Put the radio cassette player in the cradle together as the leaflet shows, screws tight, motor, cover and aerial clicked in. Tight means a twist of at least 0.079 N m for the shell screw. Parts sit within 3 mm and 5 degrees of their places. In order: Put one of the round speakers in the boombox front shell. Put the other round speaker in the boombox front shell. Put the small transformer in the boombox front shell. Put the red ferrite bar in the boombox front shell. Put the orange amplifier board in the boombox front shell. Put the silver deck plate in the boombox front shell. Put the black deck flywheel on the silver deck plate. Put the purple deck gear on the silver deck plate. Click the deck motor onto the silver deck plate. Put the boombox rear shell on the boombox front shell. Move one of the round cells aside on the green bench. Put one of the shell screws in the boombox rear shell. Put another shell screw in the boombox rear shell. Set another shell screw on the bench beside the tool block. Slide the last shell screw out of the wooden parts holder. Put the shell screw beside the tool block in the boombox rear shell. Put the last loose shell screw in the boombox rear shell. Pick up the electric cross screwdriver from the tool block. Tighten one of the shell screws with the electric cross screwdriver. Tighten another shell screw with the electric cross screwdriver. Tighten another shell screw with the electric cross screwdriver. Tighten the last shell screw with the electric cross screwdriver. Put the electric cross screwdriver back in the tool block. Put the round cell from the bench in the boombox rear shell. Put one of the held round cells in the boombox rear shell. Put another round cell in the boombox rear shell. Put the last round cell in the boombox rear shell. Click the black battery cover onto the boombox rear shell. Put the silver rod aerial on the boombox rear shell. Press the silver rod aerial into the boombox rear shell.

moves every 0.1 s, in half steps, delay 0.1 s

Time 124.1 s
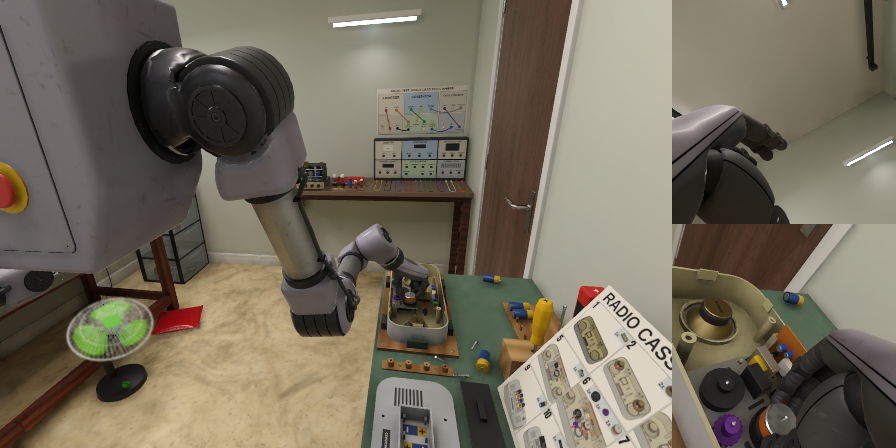C521 R545631458505600501594495533023t514526624i522564625m505564625r488543556l472540551e490580372 L362550436530517594501598482096t515512623i526395624m505394625r484394622l460398603e338557308

R500502500t505542481i498480492
R500506500
R500506500
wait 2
R500500500t504533488i499485495m500483493
Rt501512497i500495498m500494498
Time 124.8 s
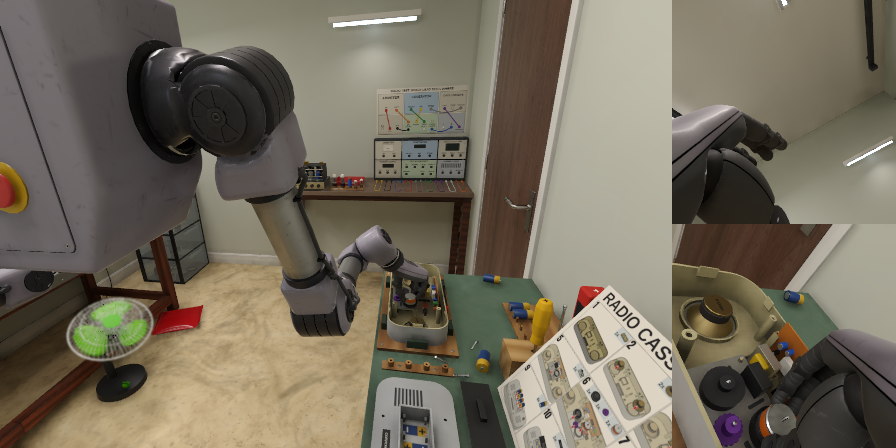C521 R545632458505600502594495533023t514526624i522564625m505564625r488543556l472540551e489580372 L362550436530517594502598482096t515512623i526395624m505394625r484394622l460398603e338557308

Rt500499500i500501500m500500499
Rm500501500
hold
Rt500500499i500501500m500501500
Rt500498500i500503500m500502500
Rt500496500i501506500m500506500r500499503l500499502
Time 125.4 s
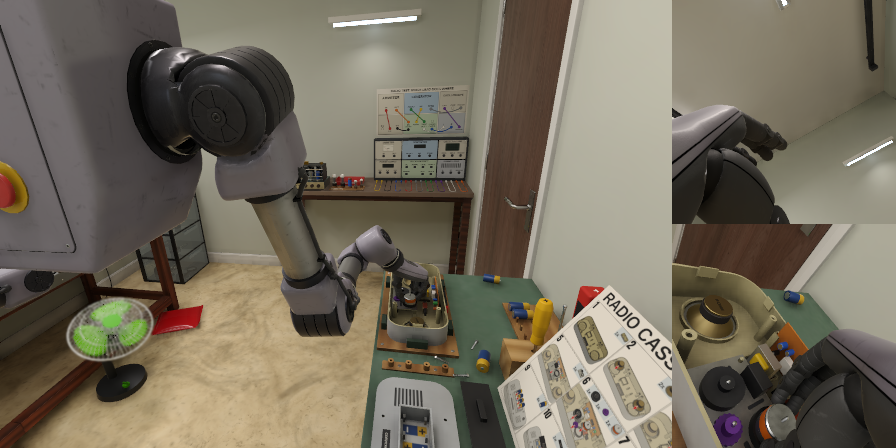C521 R545632458505600502594495533030t514522624i522567625m505567625r488543556l472540551e489580372 L362551436530517594502598482096t515512623i526395624m505394625r484394622l460398603e338557308

Rt501498500r500499505l501498505
Rt501500500m500503500r500499505l501498506
Rr500499505l500499505
Rt500502500r500499505l500500503
Rr500499504l500500502
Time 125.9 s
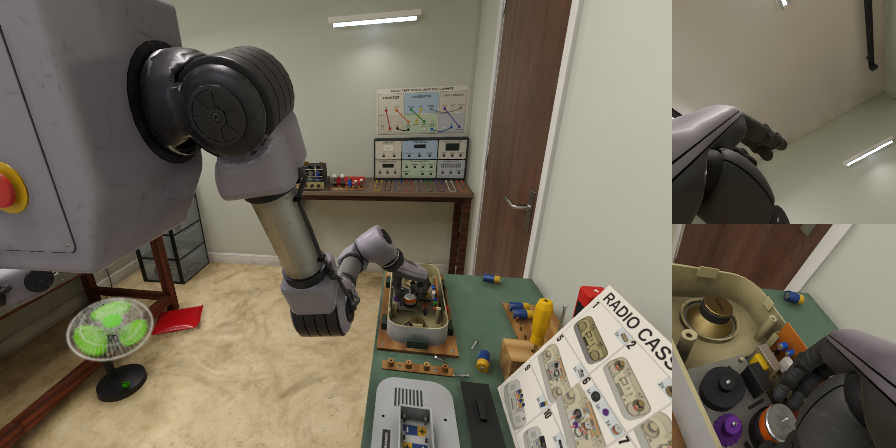C521 R545632458505600502594495533036t515521624i523572625m505571625r489541563l473538558e489580372 L362551436530517594502598482096t515512623i526395624m505394625r484394622l460398603e338557308

hold
hold
R500486500
R500470497t500497500i500503500m500503500
R498456481500504500500t500494500i501506500m500506500
